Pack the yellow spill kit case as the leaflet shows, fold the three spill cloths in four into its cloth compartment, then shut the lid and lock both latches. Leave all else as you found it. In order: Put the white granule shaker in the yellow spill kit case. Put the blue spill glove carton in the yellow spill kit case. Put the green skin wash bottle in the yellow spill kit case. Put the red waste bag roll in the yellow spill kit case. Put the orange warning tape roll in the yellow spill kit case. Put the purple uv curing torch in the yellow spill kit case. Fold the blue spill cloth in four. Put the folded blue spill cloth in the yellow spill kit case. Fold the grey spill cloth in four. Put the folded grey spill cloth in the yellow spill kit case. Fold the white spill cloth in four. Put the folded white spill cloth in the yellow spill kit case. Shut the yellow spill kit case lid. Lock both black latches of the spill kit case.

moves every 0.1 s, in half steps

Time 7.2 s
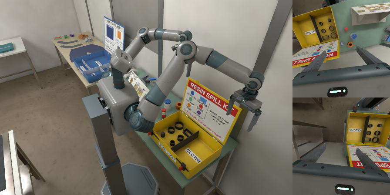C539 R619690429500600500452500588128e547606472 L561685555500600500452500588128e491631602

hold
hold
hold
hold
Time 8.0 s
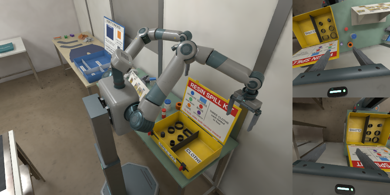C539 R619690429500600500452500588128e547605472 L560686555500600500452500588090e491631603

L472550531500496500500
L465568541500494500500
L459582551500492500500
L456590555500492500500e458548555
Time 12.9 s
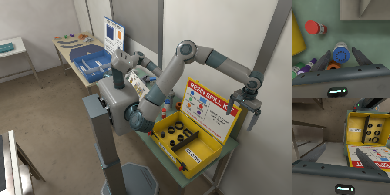C539 R619690429500600500452500588128e547606472 L540794587500600500443500582090e474690627

L498498499500500500493
hold
L498498499500500500493
hold
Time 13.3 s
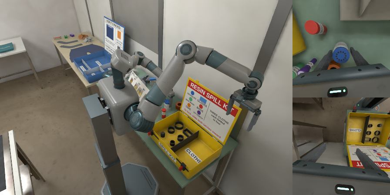C539 R619690429500600500452500588128e547606472 L540794588500600500443500582076e474690627

L499498497500500500493
hold
L499498497500500500493
hold
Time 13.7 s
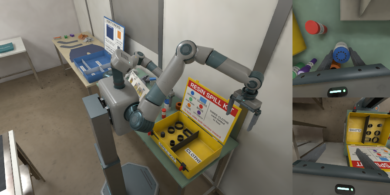C539 R619690429500600500452500588128e547606472 L540794587500600500443500582064e474690627

L498498499501500498493
hold
L498498499500500500493
hold
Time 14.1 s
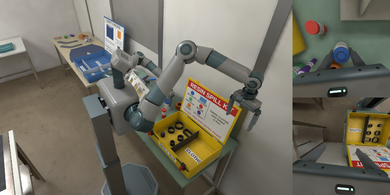C539 R619690429500600500452500588128e547606472 L540794588500600500443500582063e474690627

hold
hold
L499488497
L499476496
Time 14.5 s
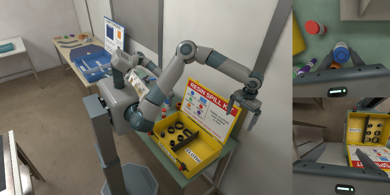C539 R619690429500600500452500588128e547606472 L540794588500600500443500582063e474690627

L499450491
L498428489
L497404484
Re506504500 L498388482e497438503
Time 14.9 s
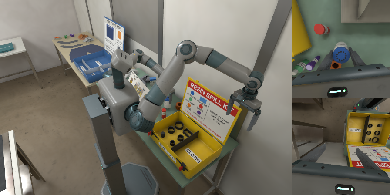C539 R619690429500600500452500588128e547606472 L540782586500600500443500582063e473685628

L498380482e495432502
L496376480e496430501
L502380471502500501500e506436494
L504388457e520440486
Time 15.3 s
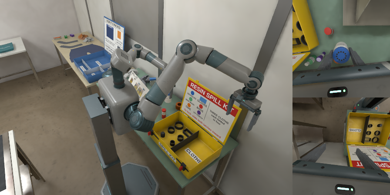C539 R619690429500600500452500588128e547605472 L540763583500600500443500582063e472674629

L515412433e543450475
L526434412500502500500
L535462394
L537478386
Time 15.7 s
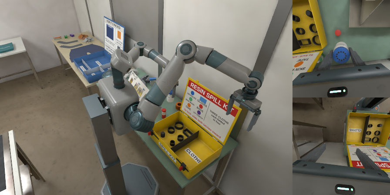C539 R619690429500600500452500588128e547606472 L545753569500600501444500583063e480667624

L539488382
L539492382e596492432
L539494382
L539494382
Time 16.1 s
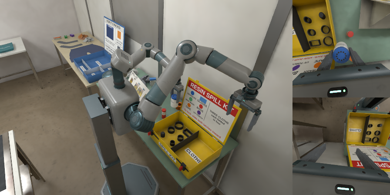C539 R619690429500600500452500588128e547605472 L551752550500600501444499583063e495665613

L539496382
L537502386
L532522401
L525544422
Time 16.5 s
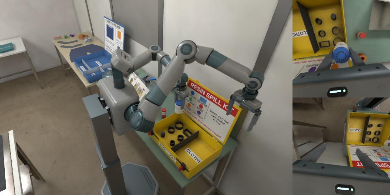C539 R619690428500600500452500588128e547605472 L558753532500600501444499583063e509666600

L515566450
L509578475e526550475
L503584492
L500582500
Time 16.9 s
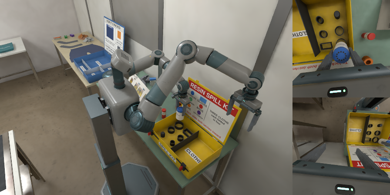C539 R619690429500600500452500588128e547605472 L560766527500600500444500583063e515674595

L497576501
L497566501
L497550501
L497534501
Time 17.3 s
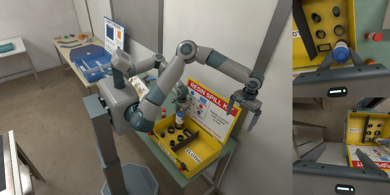C539 R619690429500600500452500588128e547605472 L560777527500600500444500583063e516682594

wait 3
L498498499
hold
hold
L498500499
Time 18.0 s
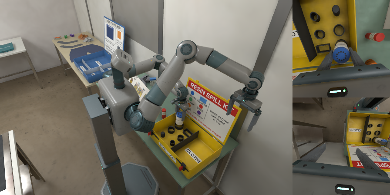C539 R619690429500600500452500588128e547605472 L560779527500600500444500583063e516683594

L497502501
L497508501
L497512501
L497518501500498500500
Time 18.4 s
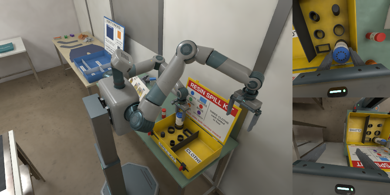C539 R619690429500600500452500588128e547605472 L560781527500600500444500583063e516684594

L497520501
L497522501
L497522501
L497522501
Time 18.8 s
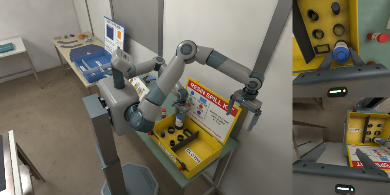C539 R619690429500600500452500588128e547605472 L560785528500600500443500582063e516687593

L498520499
L498520499
L498520499
L498522499
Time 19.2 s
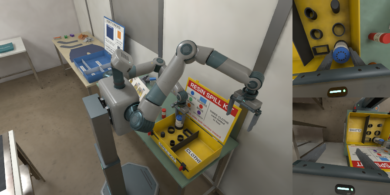C539 R619690429500600500452500588128e547605472 L560789528500600500443500582063e516689593

L496522499
L496520499
L497518501
L497514501498500499500
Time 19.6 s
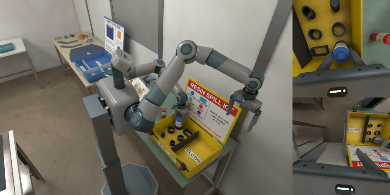C539 R619690429500600500452500588128e547605472 L560792528500600500443500582063e516692592

L497510501
hold
hold
hold
L497512501500500500490
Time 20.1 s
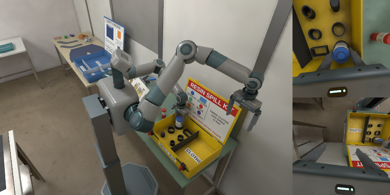C539 R619690429500600500452500588128e547606472 L560792528500600500443500582063e516693593

L496516501
L496518501
L496520501
L496522501
hold
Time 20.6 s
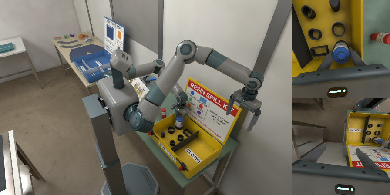C539 R618690428500600500452500588128e547606472 L560792528500600500443500582063e516693592

hold
L496514501
L496506501
L496498501
L496492501e499492502
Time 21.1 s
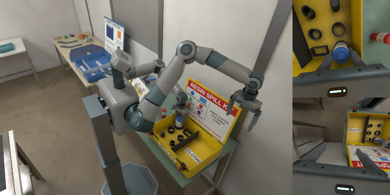C539 R619690429500600500452500588128e547606472 L560792528500600500443500582063e516693593

Le503490497
hold
hold
hold
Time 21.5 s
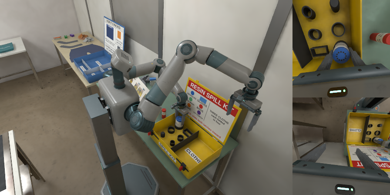C539 R619690428500600500452500588128e547605472 L560792528500600500443500582063e516691592

L498496499
hold
hold
hold
L497498501
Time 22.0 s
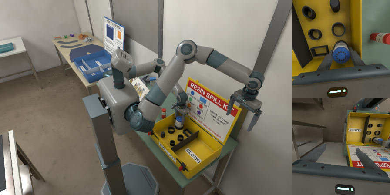C539 R619690429500600500452500588128e547605472 L560792528500600500443500582063e516691592

hold
hold
L497506501
L497512501
L497520501
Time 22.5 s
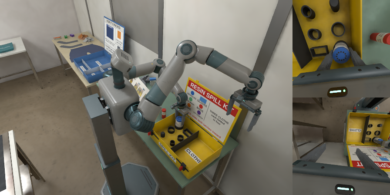C539 R619690429500600500452500588128e547605472 L560792528500600500443500582063e516692592

L497522501
L497530501
L497534501
hold
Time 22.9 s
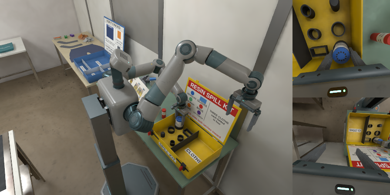C539 R618690428500600500452500588128e547605472 L560793528500600500443500582064e516692592

L496532501
hold
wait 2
L496514501
L496502501
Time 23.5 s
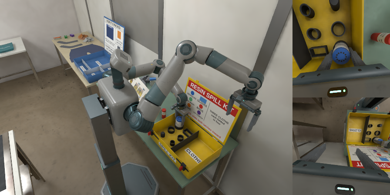C539 R618690428500600500452500588128e547606472 L560794528500600500443500582063e516693592

L496492501
L496482501
L496480499
hold
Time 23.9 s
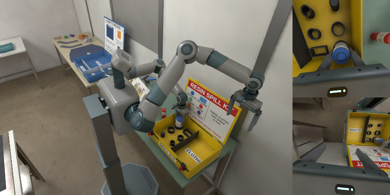C539 R619690429500600500452500588128e547605472 L560793528500600500443500582063e516692593

hold
hold
hold
hold
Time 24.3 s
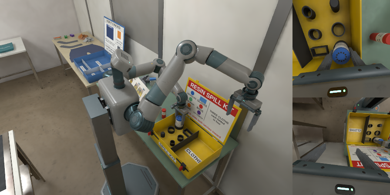C539 R619690428500600500452500588128e547605472 L560792528500600500443500582063e516691593

hold
L496504501
L496508501
L496512501
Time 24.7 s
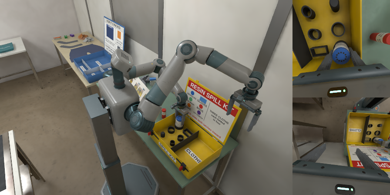C539 R619690429500600500452500588128e547605472 L560792528500600500443500582063e516692593

L498510499
L498506499
hold
L498500499
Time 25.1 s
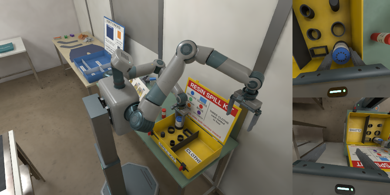C539 R619690429500600500452500588128e547605472 L560794528500600500443500582063e516693592

hold
hold
L497500501500500500512
hold
hold
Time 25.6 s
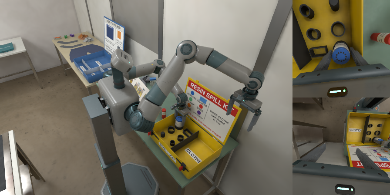C539 R619690429500600500452500588128e547605472 L560794528500600500443500582075e516693592

hold
hold
L496498499
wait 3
L498488499
L498476499
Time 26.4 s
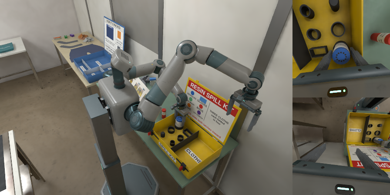C539 R619690429500600500452500588128e547605472 L560794528500600500443500582075e516693592

L498450499
L496426499
L496400499
L494384498
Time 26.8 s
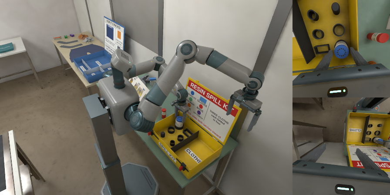C539 R619690429500600500452500588128e547605472 L560781527500600500443500582075e516686594

L494374500
L492374506500500500525e487418514
L485382524501496498500e474420525
L477394547503492497500
